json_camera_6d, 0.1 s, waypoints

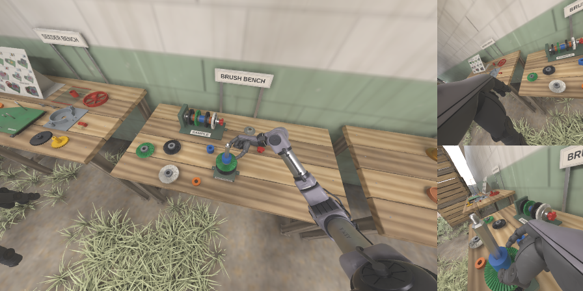R 72 37 717, -61 75 26, -54 -63 55, 28, tips 15 17 124, 23 75 126, 5 45 63, -12 43 56, -28 40 51. L -384 156 282, 0 57 82, 46 73 -51, 96, tips 15 12 123, 26 -105 124, 5 -106 125, -16 -106 122, -40 -102 103. Base. Head -27 55. Camera 782, 0 -57 -82
{"right": {"position": [0.072, 0.037, 0.717], "rotation": [-0.578, -0.193, -0.793, -0.545, -0.632, 0.551], "gripper": 0.028, "thumb": [0.015, 0.017, 0.124], "index": [0.023, 0.075, 0.126], "middle": [0.005, 0.045, 0.063], "ring": [-0.012, 0.043, 0.056], "little": [-0.028, 0.040, 0.051]}, "left": {"position": [-0.384, 0.156, 0.282], "rotation": [0.887, -0.378, 0.264, 0.461, 0.727, -0.509], "gripper": 0.096, "thumb": [0.015, 0.012, 0.123], "index": [0.026, -0.105, 0.124], "middle": [0.005, -0.106, 0.125], "ring": [-0.016, -0.106, 0.122], "little": [-0.040, -0.102, 0.103]}, "base": [0.000, 0.000, 0.000], "head": [-0.479, 0.959]}

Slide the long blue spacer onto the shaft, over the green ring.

{"right": {"position": [0.101, 0.053, 0.686], "rotation": [-0.576, -0.194, -0.794, -0.548, -0.629, 0.551], "gripper": 0.035, "thumb": [0.015, 0.011, 0.124], "index": [0.024, 0.081, 0.126], "middle": [0.005, 0.044, 0.068], "ring": [-0.012, 0.042, 0.059], "little": [-0.028, 0.039, 0.054]}, "left": {"position": [-0.383, 0.156, 0.282], "rotation": [0.887, -0.378, 0.264, 0.461, 0.726, -0.510], "gripper": 0.096, "thumb": [0.015, 0.012, 0.123], "index": [0.026, -0.105, 0.124], "middle": [0.005, -0.106, 0.125], "ring": [-0.016, -0.106, 0.122], "little": [-0.040, -0.102, 0.103]}, "base": [0.000, 0.000, 0.000], "head": [-0.469, 0.960]}
